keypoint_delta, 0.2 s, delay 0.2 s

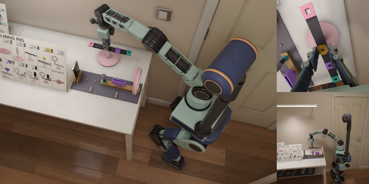R -154 1372 1001, 0 100 0, 27 0 96, 27. Base. Camera 1511, 2 89 45, 100 -2 0

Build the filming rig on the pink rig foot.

R500500500494500516506500485 B500500500
